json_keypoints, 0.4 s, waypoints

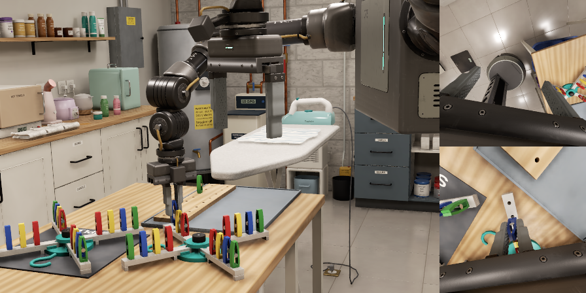R 552 -257 71, 0 0 -100, -86 -50 0, 15. L 383 312 355, 0 0 -100, 60 -80 0, 110. Base. Camera 400 1124 469, 2 -98 -17, -100 -2 -3
{"right": {"points": [552.4, -256.6, 191.0, 567.0, -247.8, 71.0, 537.0, -265.3, 71.1]}, "left": {"points": [383.5, 311.9, 474.7, 422.3, 259.6, 354.8, 344.4, 363.7, 354.7]}, "base": [0.0, 0.0, 0.000]}

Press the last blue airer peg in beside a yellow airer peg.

{"right": {"points": [552.0, -256.9, 168.5, 560.3, -251.9, 48.5, 543.0, -262.0, 48.6]}, "left": {"points": [383.6, 311.8, 474.7, 422.3, 259.5, 354.8, 344.5, 363.7, 354.7]}}
